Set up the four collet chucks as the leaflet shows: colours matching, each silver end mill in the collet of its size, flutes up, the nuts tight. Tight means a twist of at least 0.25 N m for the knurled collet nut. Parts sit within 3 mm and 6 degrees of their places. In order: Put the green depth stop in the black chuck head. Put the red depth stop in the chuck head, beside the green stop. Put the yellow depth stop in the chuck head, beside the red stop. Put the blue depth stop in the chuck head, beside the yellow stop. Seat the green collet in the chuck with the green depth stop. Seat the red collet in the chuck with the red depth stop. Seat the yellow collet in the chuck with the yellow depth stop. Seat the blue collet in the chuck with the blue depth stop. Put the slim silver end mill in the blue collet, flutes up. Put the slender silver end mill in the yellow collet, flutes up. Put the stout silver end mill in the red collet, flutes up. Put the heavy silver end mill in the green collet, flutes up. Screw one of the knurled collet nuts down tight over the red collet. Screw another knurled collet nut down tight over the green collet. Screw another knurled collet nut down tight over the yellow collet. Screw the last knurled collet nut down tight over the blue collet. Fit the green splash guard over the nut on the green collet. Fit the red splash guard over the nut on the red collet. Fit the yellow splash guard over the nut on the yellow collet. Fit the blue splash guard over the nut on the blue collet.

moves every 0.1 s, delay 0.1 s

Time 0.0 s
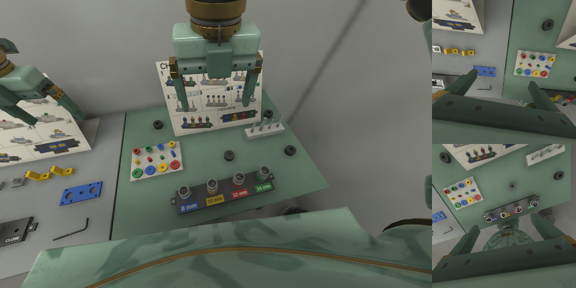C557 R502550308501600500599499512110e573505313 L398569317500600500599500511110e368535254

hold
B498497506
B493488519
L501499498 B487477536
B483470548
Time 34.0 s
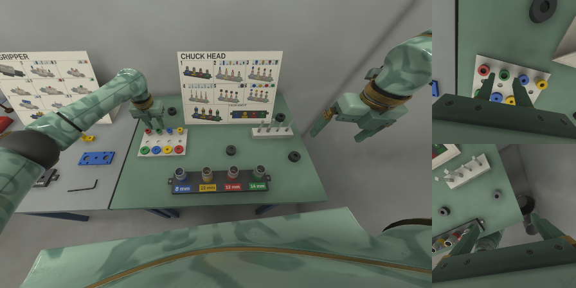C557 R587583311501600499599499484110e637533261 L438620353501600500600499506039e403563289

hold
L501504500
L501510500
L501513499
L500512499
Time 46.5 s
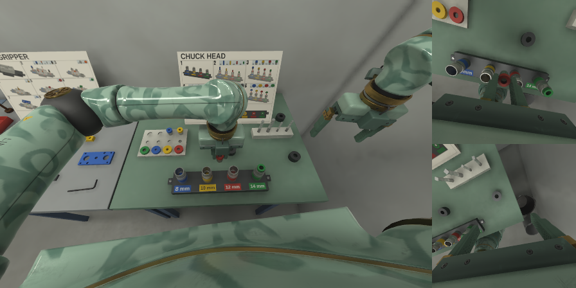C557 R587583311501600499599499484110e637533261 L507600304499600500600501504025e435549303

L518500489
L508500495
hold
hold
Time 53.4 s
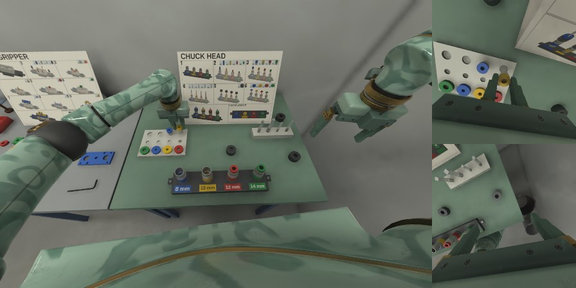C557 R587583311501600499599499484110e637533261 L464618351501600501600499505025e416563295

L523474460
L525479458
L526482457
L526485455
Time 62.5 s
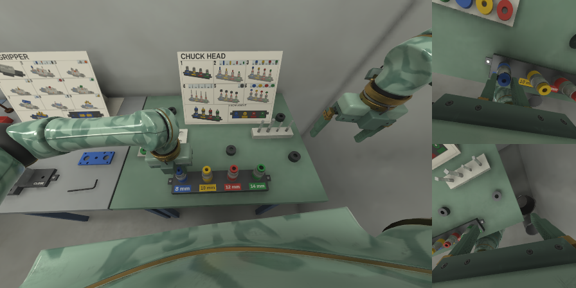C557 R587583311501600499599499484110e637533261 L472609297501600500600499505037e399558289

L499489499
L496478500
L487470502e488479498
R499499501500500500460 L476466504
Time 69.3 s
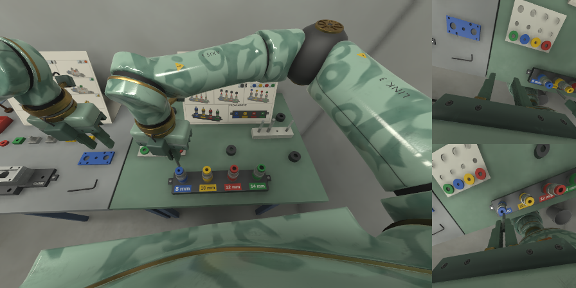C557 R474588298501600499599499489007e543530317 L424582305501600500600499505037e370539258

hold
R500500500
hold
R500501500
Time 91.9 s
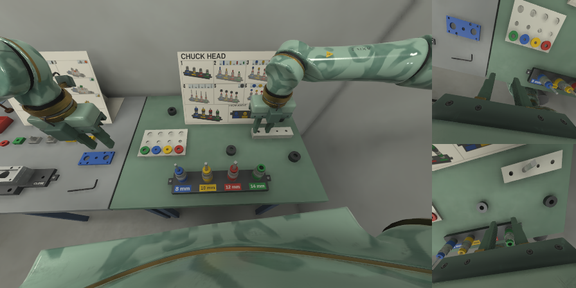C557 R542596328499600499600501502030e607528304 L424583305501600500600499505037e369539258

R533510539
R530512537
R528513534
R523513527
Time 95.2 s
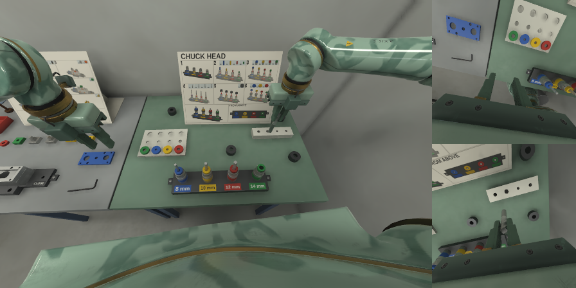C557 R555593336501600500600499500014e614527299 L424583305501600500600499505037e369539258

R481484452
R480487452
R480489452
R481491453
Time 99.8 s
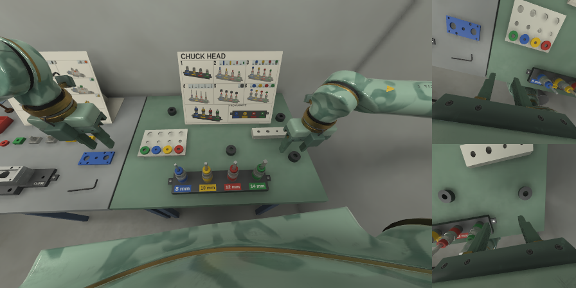C557 R567604313499600499600501508060e629533280 L424583305501600500600499505037e369539258

R535537517500497499500
R529538514501498499500
R518531509501498499500
R508521504
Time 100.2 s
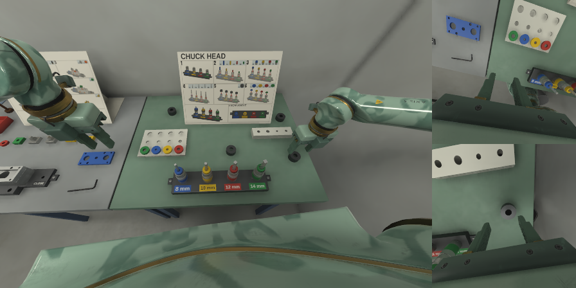C557 R581619320499600498599501512060e631537276 L424583305501600500600499505037e369539258

R502510501
hold
R500500500
hold
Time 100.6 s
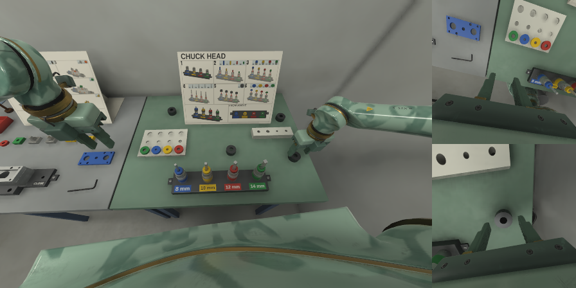C557 R583625321500600499599500513060e630539277 L424583305501600500600499505037e369539258

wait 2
R499509499
R498518498
R499519498
R500515499
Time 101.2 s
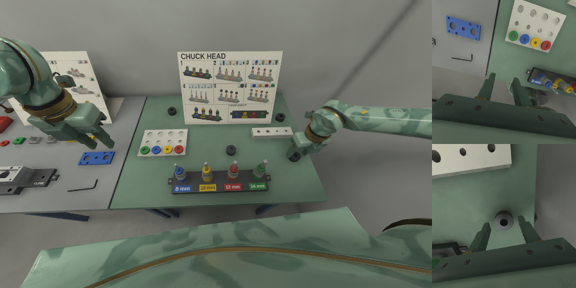C557 R583629321500600499599500513060e630540279 L424583305501600500600499505037e369539258

R500508500
hold
hold
R500499499500499500472
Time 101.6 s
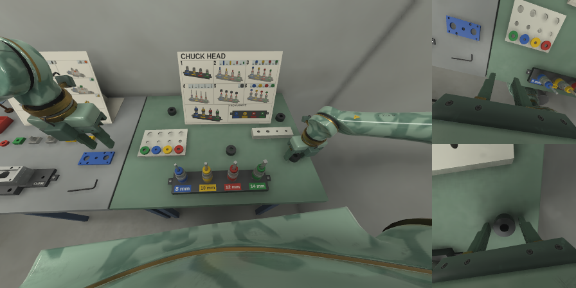C557 R583633321500600499599500513060e629542280 L424583305501600500600499505037e369539258

hold
hold
hold
R499498500
R498487500501499500500
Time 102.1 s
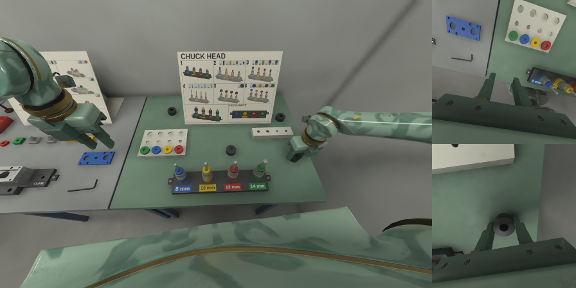C557 R583633321500600499599500514041e629541280 L424583305501600500600499505037e369539258

R496474499501498499500
R487465496500496499500
R476460494499495500500
R467461492499494500500
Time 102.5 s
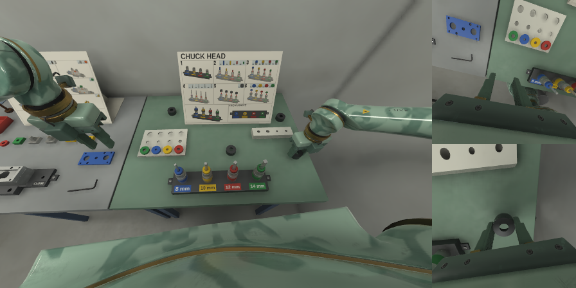C557 R580624320501600500598499518041e630539278 L424583305500600500600500505037e369539258

R461465490499493500500e489487519
R457471489500493500500e483486526
R455475488500494500500e479489529
R453477487500494501500
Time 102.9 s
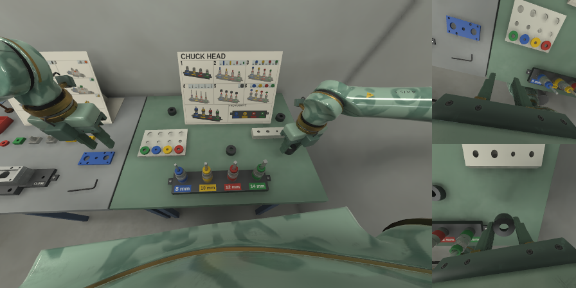C557 R565609316501600500596499527041e625533286 L424583305500600500600500505037e369539258

R452479487499494501500
R451481487499493501500
R451483488500493501500
R450484487500494501500
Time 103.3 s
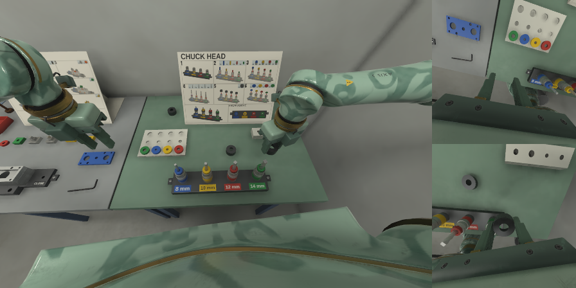C557 R545600311501600499593499536041e613530300 L424583305500600500600500505037e369539258

R451486487499494501500
R452489487499494501500
R457492488500494501500
R469495491500496501500
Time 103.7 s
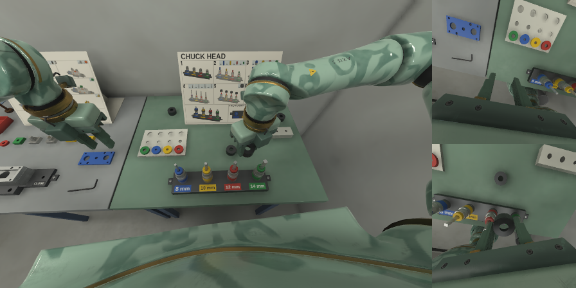C557 R524594306501600499590499544041e594527312 L424583305500600500600500505037e369539258

R480498494500498500500
R491500498500499500500
R497500499
R500499500500500501500
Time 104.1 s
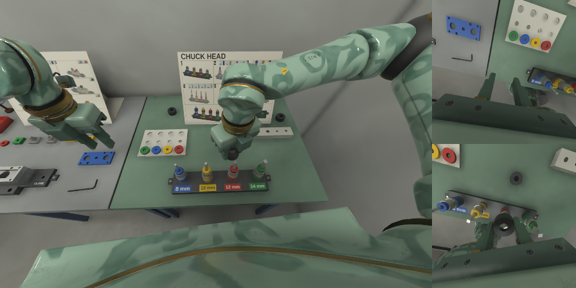C557 R514593304502600500588499548041e583527316 L424583305500600500600499505037e370539258

hold
hold
R505502490
R510506482
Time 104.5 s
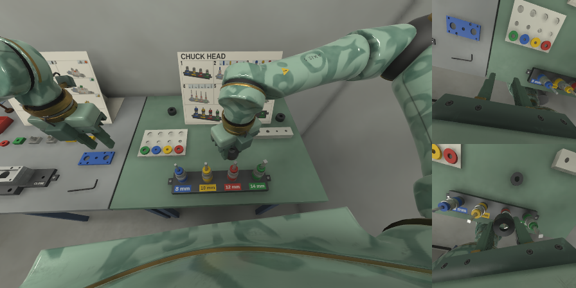C557 R514593304501600500588500548041e584527316 L424583305501600500600499505037e369539258

R509513485
R504519493
R501520497
R500518499
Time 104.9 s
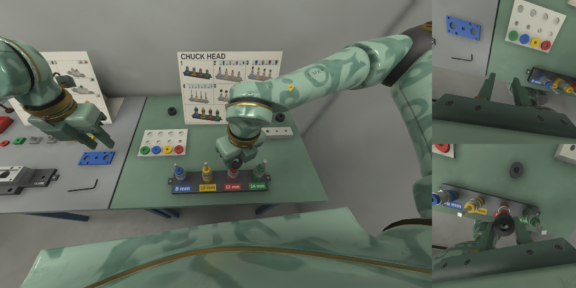C557 R517599299501600500588499548041e585530316 L424583305501600500600499505037e369539258

R501520499
R501521499
R501517499
R500511499
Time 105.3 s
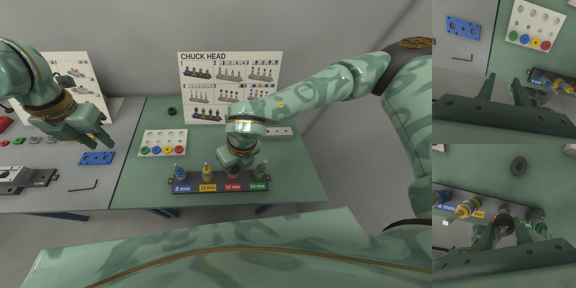C557 R517608298501600499588500548041e584536316 L424583305501600500600499505037e369539258

hold
R500502500
hold
hold
R500502500500523500500
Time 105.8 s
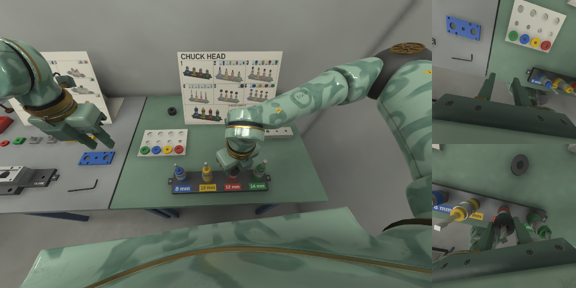C557 R517610298501600500588500548041e584537316 L424583305501600500600499505037e369539258

R500502500500546500500
R500502500500556500500e505522497
R500502500500557500500
R500501500500556500500
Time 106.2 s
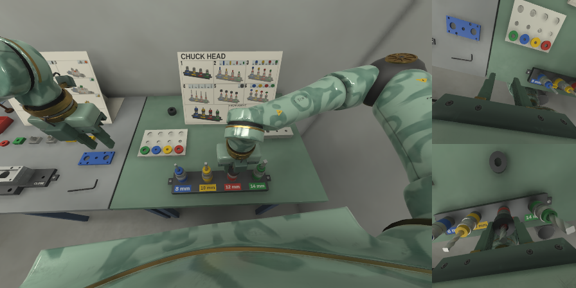C557 R517610298501600500600499496041e585542315 L424583305501600500600499505037e369539258

R500501500500557500500
R500501500500557500500e504524494
R501501500500557500500
R501501500500557500500
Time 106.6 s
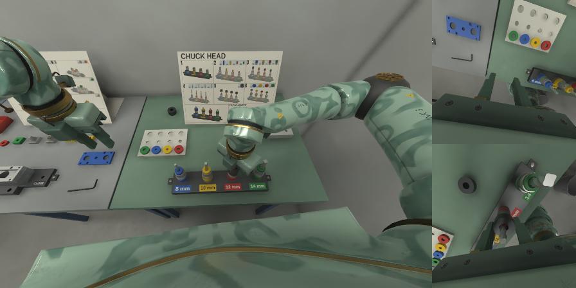C557 R517610298501600500564499424041e587551313 L424582305501600500600499505037e369539258

R501501500500557500500
R501501499500557500500
R501501499500558500500e501509496
R501501499500557500500e501503498
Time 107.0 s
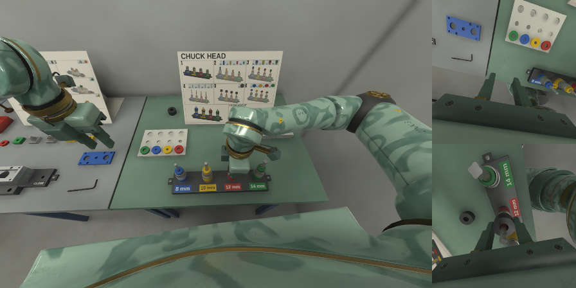C557 R517610298501600499487500401041e587559311 L424582305501600500600499505037e370539258

R501501499500557500500e501501499
R501501499500556500500e501501500
R501501499500557500500e500501500
R501501499500557500500e500500500
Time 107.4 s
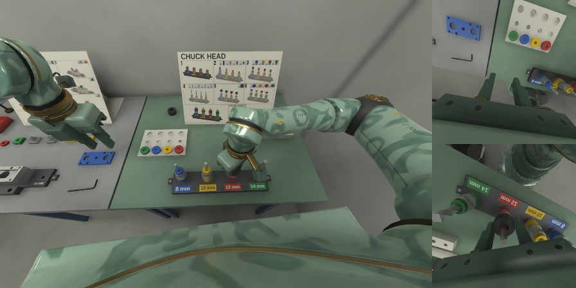C557 R517610298501600499417500444041e587560310 L424583305501600500600499505037e369539258

R501501499500557500500e500500499
R501501499500556500500e500500499
R501501499500556499500e500502499
R501501499500556499500e499503499
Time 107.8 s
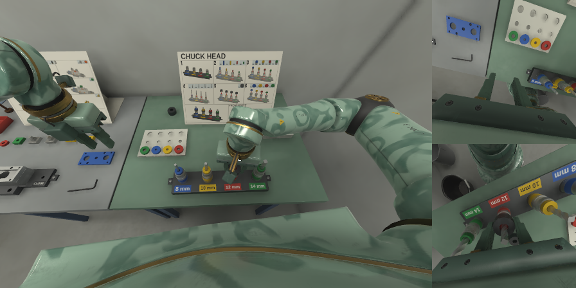C557 R517610298501600499403501524041e588560310 L424583305501600500600499505037e369539258

R500501499500556500500e500502500
R500501499500557500500e500500501
R500501499500557500500
R500500499500556500500
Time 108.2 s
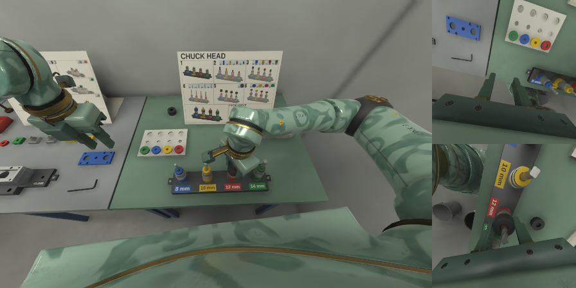C557 R517610298501600500454501589041e587560310 L424582305501600500600499505037e369539258

R500500499500553500500
R500500499500533500500
R500500499500512500500
hold
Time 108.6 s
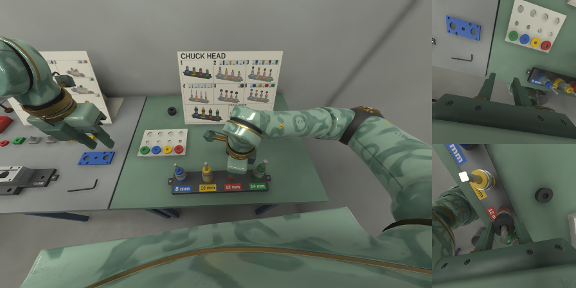C557 R517610298501600500521500598041e587566308 L424582305501600500600499505037e369539258

hold
R500501499500500500511
hold
hold
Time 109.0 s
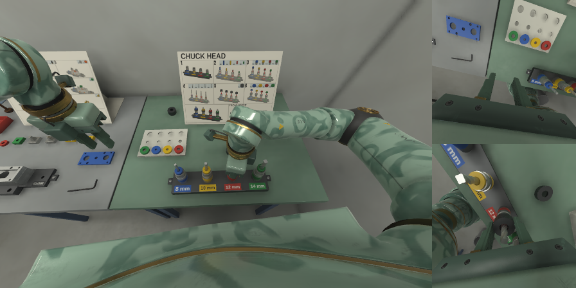C557 R517610298501600500523500597043e587566308 L424582305501600500600499505037e369539258

hold
R500499500500496500500
R500499500500478500500
R500500500500459500500
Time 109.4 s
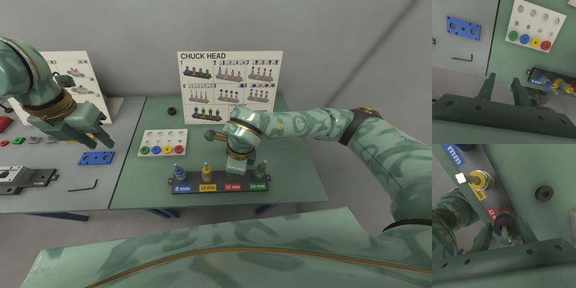C557 R517610298501600500521500598052e587566308 L424582305501600500600499505037e369539258

R501500500500449500500
R501499500500448500500
R500499500500448500500
R500499500500448500500
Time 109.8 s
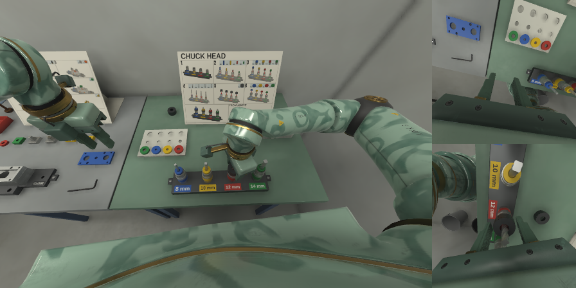C557 R518610298501600500453501588052e587559311 L424582305501600500600499505037e369539258

R500499500500447500500
R500499500500448500500
R500500499500449500500
R500500499500448500500
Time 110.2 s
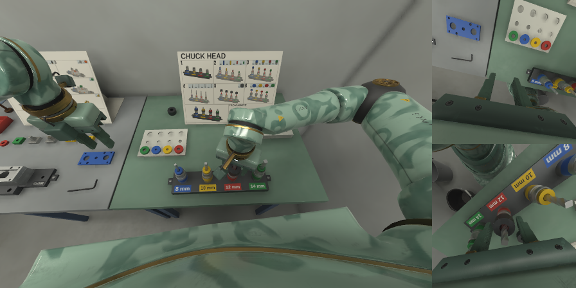C557 R517610298501600500405501530052e587551313 L424582305501600500600499505037e369539258

R500499500500447500500
R500499500499448500500
R500499500499448500500
R500499500500448500500
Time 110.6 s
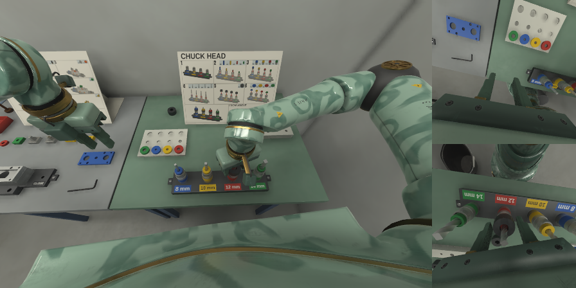C557 R517610298501600499412501453052e585543315 L424582305501600500600499505037e369539258

R500500500500448500500
R500500499500448500500
R500499499500449500500
R500499500500448500500
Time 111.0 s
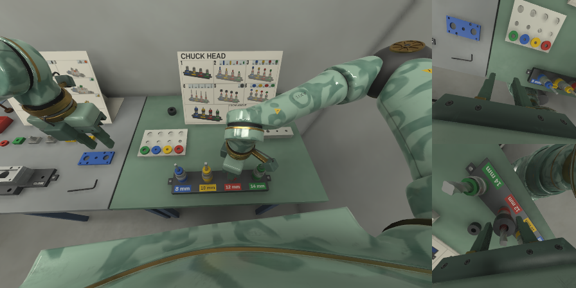C557 R517611298501600500470500404052e583535316 L424582305501600500600499505037e369539258

R500499500499448500500
R500500500499448500500
R500500500500447500500
R500499500500448500500
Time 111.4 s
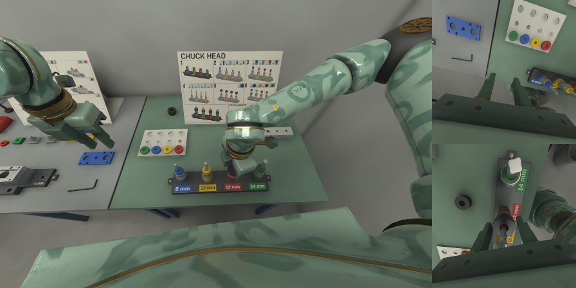C557 R517611298501600499546499411052e581528317 L424582305501600500600499505037e369539258

R500499499500448500500
R500500499500452500500
R500500500500470500500
R500499500500489500500
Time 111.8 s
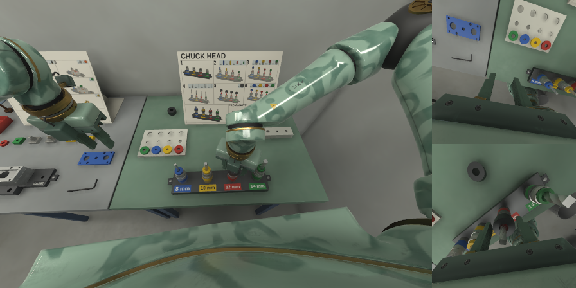C557 R517611298501600500595499468052e577522317 L424582305501600500600499505037e369539258

hold
hold
R500500500500500500479
hold
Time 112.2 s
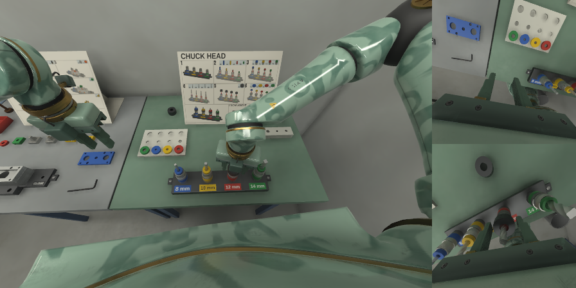C557 R517610298501600500597499478052e577521317 L424582305501600500600499505037e369539258

hold
hold
R500500500500504500500
R500500500500522500500e501502500
R500499500500542500500
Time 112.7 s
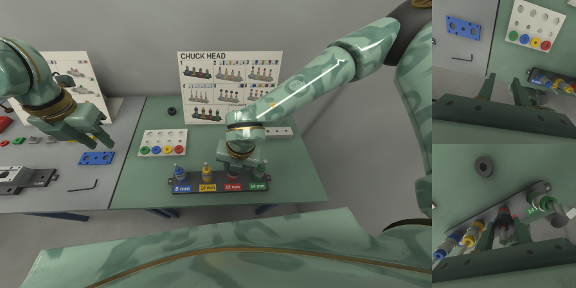C557 R517610298501600500597499476040e577521317 L424582305501600500600499505037e369539258

R500499500500551500500
R500499500500551500500
R500499500500552500500
R500499500500553500500
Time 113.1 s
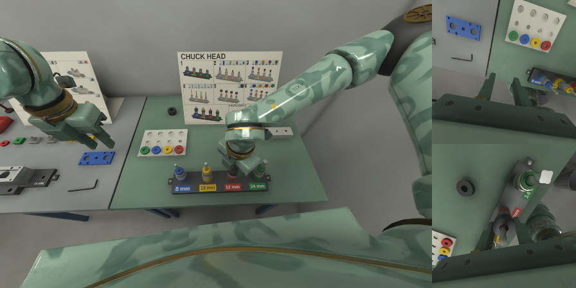C557 R517611298501600499560499420040e579526317 L424583305501600500600499505037e369539258

R500499500500553500500
R500499500500552500500
R500499500500553500500
R500499500501552500500
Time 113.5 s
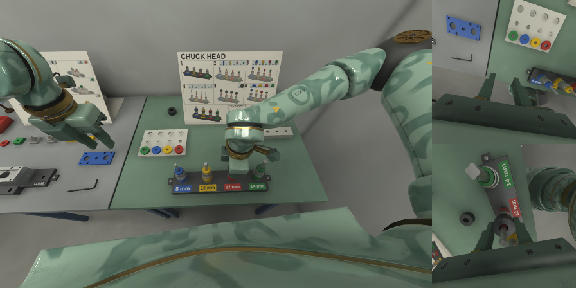C557 R517611298501600499485499401040e583534316 L424583305501600500600499505037e369539258

R500499500501552500500
R500499500501552500500
R500499500501553500500
R500499500500552500500
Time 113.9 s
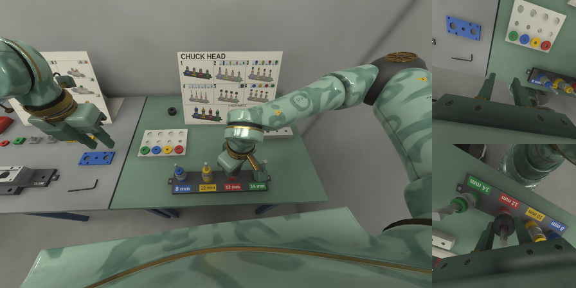C557 R517611298501600499419500441040e585542315 L424583305501600500600499505037e369539258

R500499500500553500500
R500499500500552500500
R500499500500553500500
R500499500500552500500
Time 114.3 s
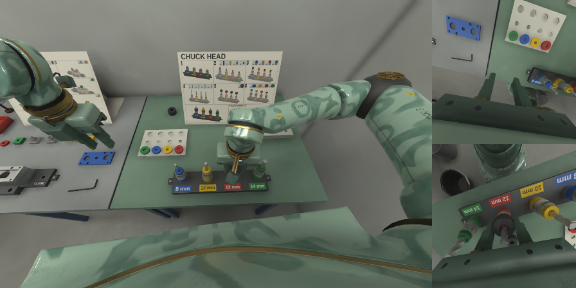C557 R517611298501600499401501515040e587550314 L424583305501600500600499505037e369539258

R500499500500553500500
R500499500500552500500
R500498500500552500500
R500498500500553500500
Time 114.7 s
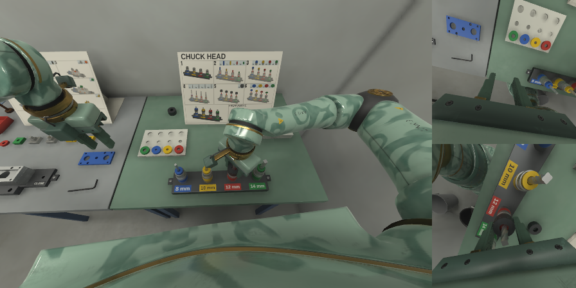C557 R517611298501600499441501580040e588558311 L424583305501600500600499505037e369539258

R500498500500553500500
R500498500500548500500
R501498500500530500500
hold
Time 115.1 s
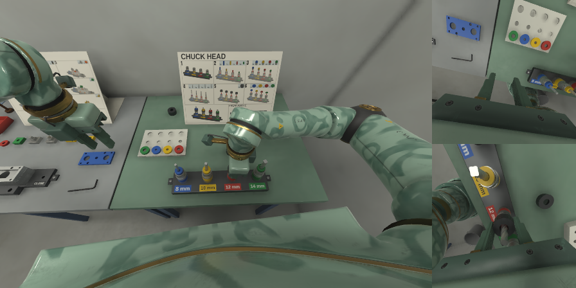C557 R517611298501600500513500599040e587566308 L424583305501600500600499505037e369539258

hold
hold
R500498500500500500511
hold
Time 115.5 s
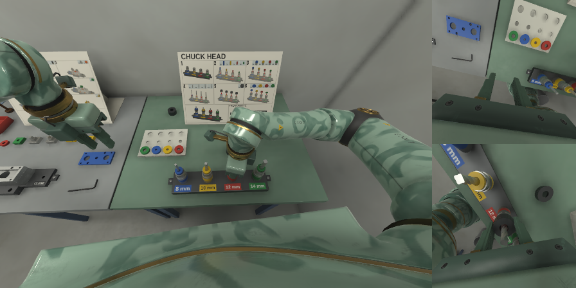C557 R517611298501600500523500597040e587567307 L424583305501600500600499505037e370539258

R501499499
hold
R500500499500487500500
R500500499500467500500
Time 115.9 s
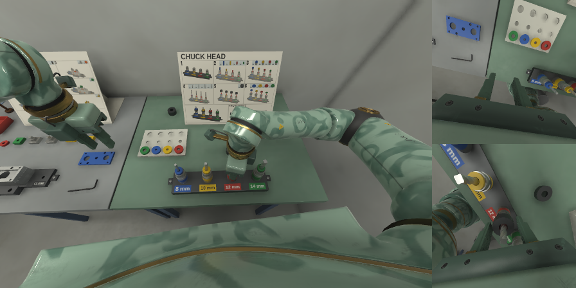C557 R517611298501600500523500597051e587566307 L424583305501600500600499505037e369539258

R500500500500453500500
R500500500500448500500
R500499499500447500500
R500499499500448500500
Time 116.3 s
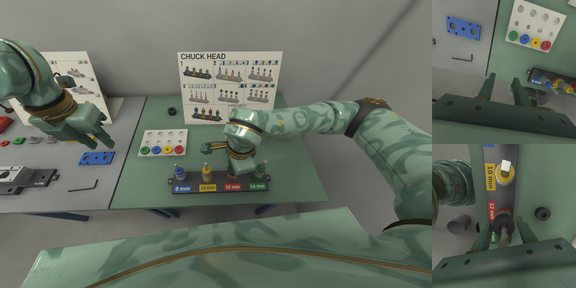C557 R517611298501600500463501593051e588560310 L424583305501600500600499505037e369539258

R500499500500448500500
R500500500500447500500
R500500499500448500500
R500499499500448500500
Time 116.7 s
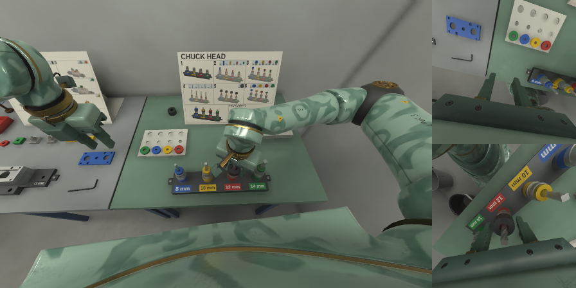C557 R517611298501600500408501539051e587552313 L424583305501600500600499505037e369539258

R500499500500448500500
R500499500500448500500
R500499500500448500500
R500499500500447500500
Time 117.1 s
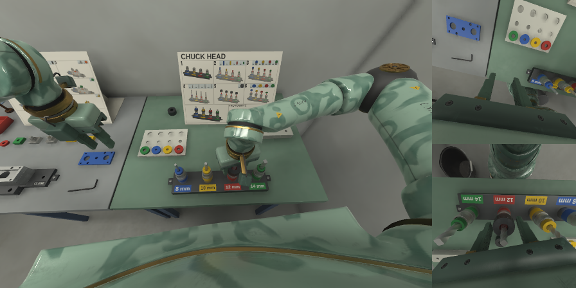C557 R517611298501600500407501463051e586544315 L424583305501600500600499505037e369539258

R500499500500447500500
R500499499500448500500
R501500499500448500500
R501500500500448500500
